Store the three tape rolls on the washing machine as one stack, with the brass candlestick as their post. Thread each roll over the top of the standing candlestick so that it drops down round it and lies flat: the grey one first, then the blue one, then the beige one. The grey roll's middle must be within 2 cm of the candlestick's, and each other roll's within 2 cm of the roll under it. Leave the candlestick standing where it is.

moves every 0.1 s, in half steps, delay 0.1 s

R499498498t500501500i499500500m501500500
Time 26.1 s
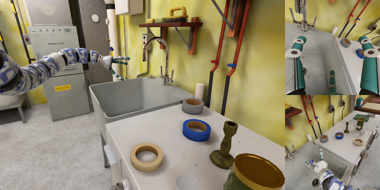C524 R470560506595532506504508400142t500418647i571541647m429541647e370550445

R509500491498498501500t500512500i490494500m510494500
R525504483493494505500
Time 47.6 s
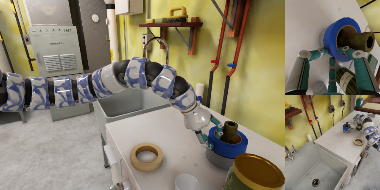C524 R558591362557582501544470415027t500478646i520511646m483509646e457548384

Rt500495500i503502500m496503500
Rm497502500
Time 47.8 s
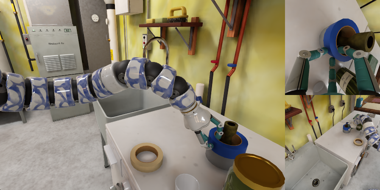C524 R558591362557582501544470415030t500477646i521512646m482510646e457548384

Rm496503500
Ri501501500
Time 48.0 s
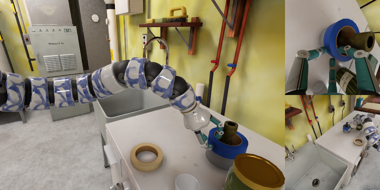C524 R558591362557582501544470415035t500474646i523513646m479512646e457548384

Rt500499501i501501500m497502501
hold
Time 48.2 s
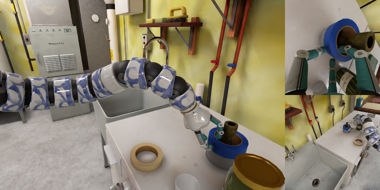C524 R558591362557582501544470415038t500473646i524513646m477513646e457548384

R496496501
R493492500
R490486500
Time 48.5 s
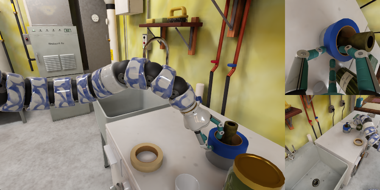C524 R558591362558582501544470415040t500472647i524514646m476514647e457548384

R484472499
R477458499
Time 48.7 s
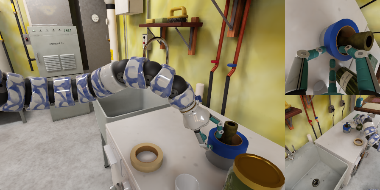C524 R558590362558582501544470415040t500472647i524514646m476514647e456548384

R457444498
R435440502
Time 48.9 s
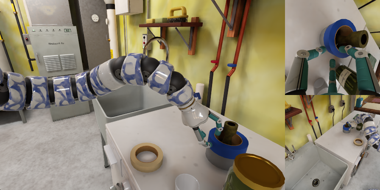C524 R556586361558582501544470415040t500472647i524514646m476514647e456546385

R411450506500510503500e453484548
R394468513500520507500e437482564
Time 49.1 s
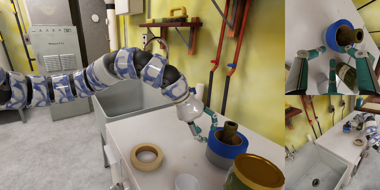C524 R550581361558581502544470415040t500472647i524514646m476514647e453544388

R384490523502532510500e425484574
R379506529504536512500e416488576
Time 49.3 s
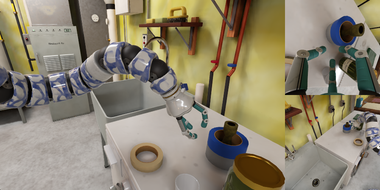C524 R541579363556583498539472413040t500472647i524514646m476514647e448543393

R375518531504540512500e407504570
R372524534502542513500
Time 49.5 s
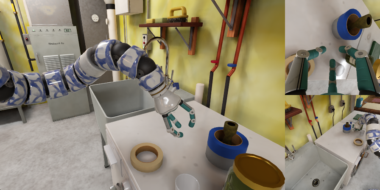C524 R531580365553585494531474408040t500472647i524514646m476514647e441541400

R372526534502542513500
R373530535502542513500
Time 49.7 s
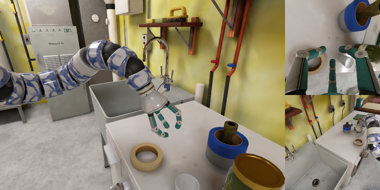C524 R520582367549586489520476405040t500472647i524514646m476514647e432542405

R373534535504542512500
R374538532504544512500
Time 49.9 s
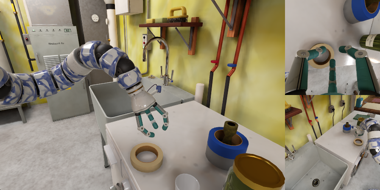C524 R509585370544588484509478403040t500472647i524514646m476514647e424543410

R387550528504540512500
R409564520502534510500
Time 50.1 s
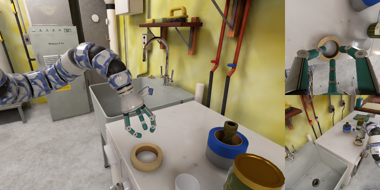C524 R498589373539590480498480402040t500472647i524514646m476514647e415544414

R444566510501522509500
R475558503e482540485
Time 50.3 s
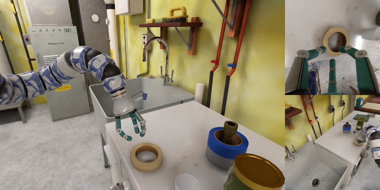C524 R491595374535591477489480403040t500472647i524514646m476514647e408545415

R493538500e497538482
R499520498
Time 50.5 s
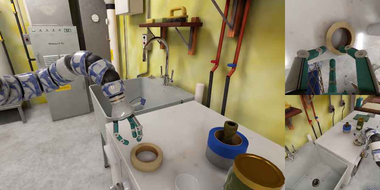C524 R489599374533592476486480403040t500472647i524514646m476514647e406548414

hold
hold
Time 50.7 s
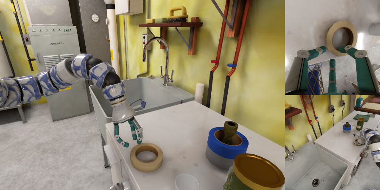C524 R489601374532592476486480403040t500472647i524514646m476514647e405551413

hold
R499512498t500494500i505503500m495503500
R500526497
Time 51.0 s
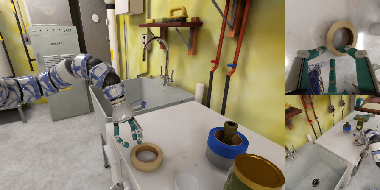C524 R489601374532592476486480403040t500472647i524514646m476514647e406551413

R502536496
R500534497499502498500
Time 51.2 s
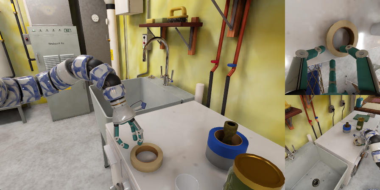C524 R489603374532592476486480403048t500468647i528516646m473516647e406552412

R500530500
R498524501
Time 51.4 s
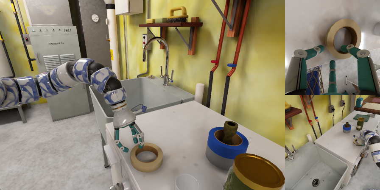C524 R490607373532592476486480403051t500466647i529516646m471517647e405553411

R497516502
hold
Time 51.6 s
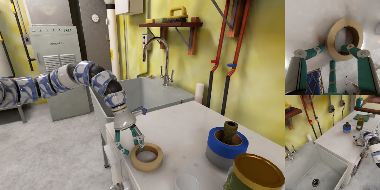C524 R490609373532591475485479403052t500466647i529517646m471517647e405554411

hold
hold
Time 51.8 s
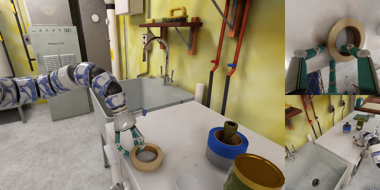C524 R490610374532591476485479403052t500466647i529517646m471517647e404555411

hold
R497498500
Rt500512500i490495500m511494500e499508496
R497500500e500516493
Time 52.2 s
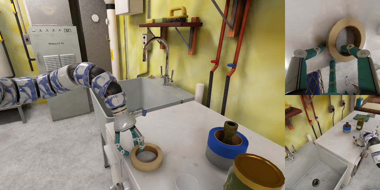C524 R490610373532591476485479403052t500466647i529517646m471517647e404555411

Rt500513500i490494500m511494500e500520490
Rt500503499i497498499m503498499
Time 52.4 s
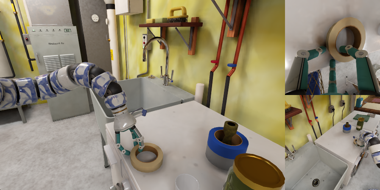C524 R490610373532591476485480403037t500475647i523514647m477513647e405556410

Rt500506498i493496498m507496497
Rt500504498i495497498
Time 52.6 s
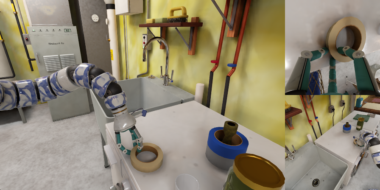C524 R490610373532591476485479403028t500479647i520511646m481511647e405557410

Rm505497498
Rt500501500i497499499m503499499
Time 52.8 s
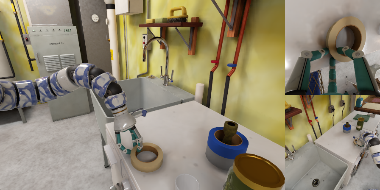C524 R490610373532591476485479403024t500481646i518510646m482510646e405558409

R498500501i496499499m504499499
hold
Ri496498498
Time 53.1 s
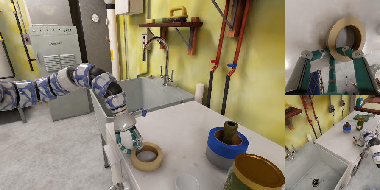C524 R490611373532591476485479403024t500481646i519510646m483509646e405558409

R496500501t500502499
hold
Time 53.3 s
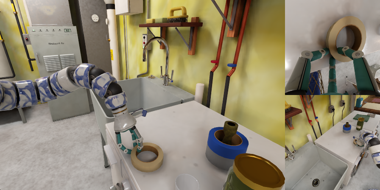C524 R490611373532591476485479403023t500481646i518511646m483509646e405558409

Ri495498498
R497500500
Ri495497498
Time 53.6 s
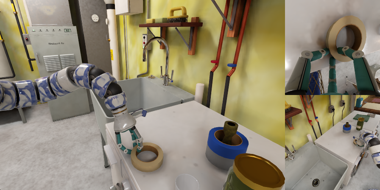C524 R490611373532591476485479403023t500482645i519510646m484509646e404558409

hold
hold
R498484501500498500500t500502499i494497497m503499498
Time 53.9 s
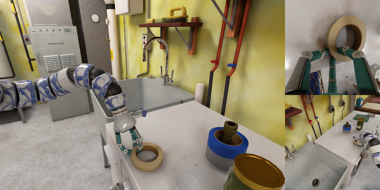C524 R490611373532591476485479403022t500482645i519510646m484509645e405558409

R497466500500496500500
R498438497502490499500e508466511
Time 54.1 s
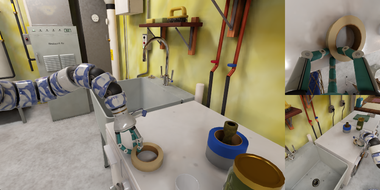C524 R490610373532592476486480403022t500482645i519510646m484509645e405558409

R501416494500484497500i493497497m504500499e515448519
R524404488499478498500e541434520
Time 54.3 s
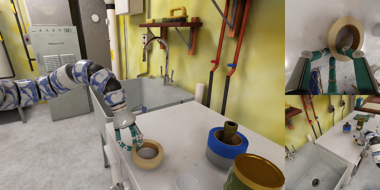C524 R490605373533592477489480403022t500482645i519510646m484509645e405556410

R552402483499474498500e573440510
R578410482498472501500i494496497e602446499
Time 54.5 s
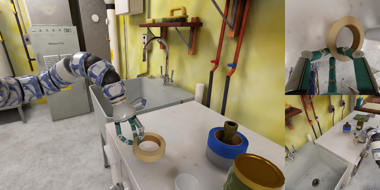C524 R492596372535591480496480402022t500482645i518511646m484509645e407550412

R594418481499472498500e611446491
R597424481499474498500i493496497e610434489
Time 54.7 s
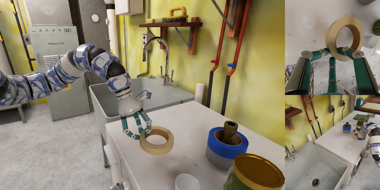C524 R500589371536592483504480402022t500482645i519510646m484509645e415545412

R594428481499474498500m504500499e602436482
R594424481500474497500
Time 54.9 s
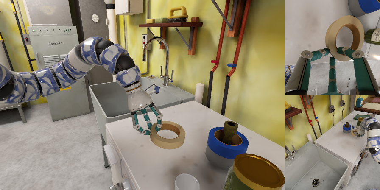C524 R509583369537592485512479403022t500482645i519510646m484509645e425540411

R596426479500474497500
R601424480500474497500
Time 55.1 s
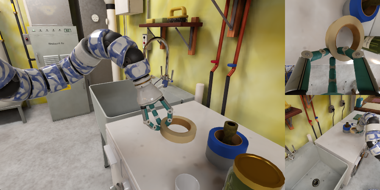C524 R517577368538592488519479404022t500482645i519510646m484509645e434535409

R603424479500474497500
R605430480502472499500
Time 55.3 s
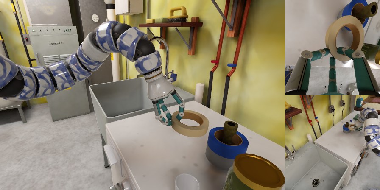C524 R526570366539591491526479406022t500482645i519510646m484509645e443531406

R607436481502472499500
R608454480500472497500
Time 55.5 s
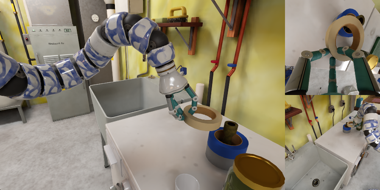C524 R535565364540592494534479408022t500482645i519510646m484509645e452526401

R605474480500474497500
R585492485502480496500e568504423
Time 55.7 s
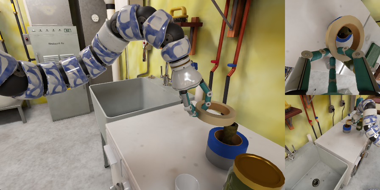C524 R545561363540592497541479411022t500482645i519510646m484509645e461523394

R558504489503488498500t500501500m503500499
R528508498503492498500i492496496
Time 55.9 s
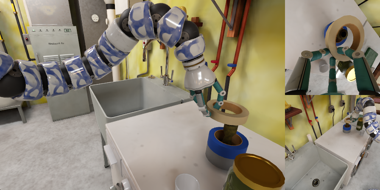C524 R553561361540592499547479414022t500482645i519510646m484509645e468522387

R510504500
hold
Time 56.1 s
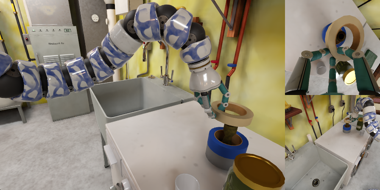C524 R555562361540592500548479415022t500482645i519510646m484509645e471523383

R497498502500500497500
hold
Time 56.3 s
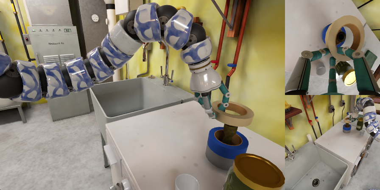C524 R556562361540592501548480415022t500482645i518510646m484509645e471523383

R497498502500500497500
R497510502499502496500
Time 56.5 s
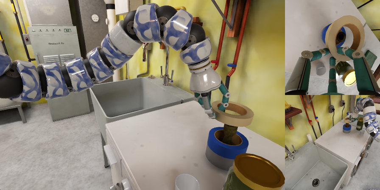C524 R556562361541591501548479415022t500482645i518510646m484509645e471523383

R498526504500504493500
R496544505500504493500
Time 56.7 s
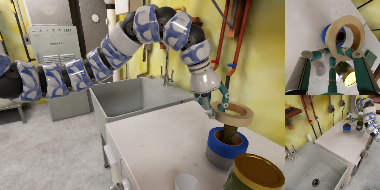C524 R556563361542591501548479415022t500482645i518510646m484509645e470524383

R496556505501504492500
R500562503m503501499
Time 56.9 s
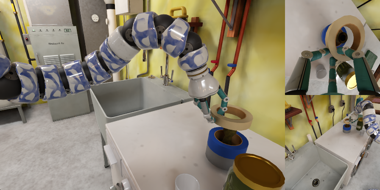C524 R556567362543590500546478414022t500482645i518510646m484509645e468527384

R504564502500502493500
R506560501
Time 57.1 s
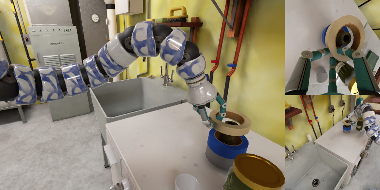C524 R556573362545589500545478413022t500482645i518510646m484509645e466530384

R507552503
R508536501500500497500i493497497
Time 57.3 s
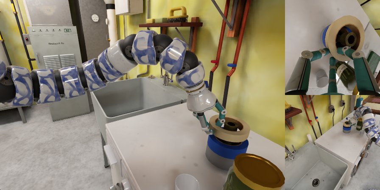C524 R557579362546589500545477413022t500482645i518510646m484509645e465534384

R503526500
R498514501
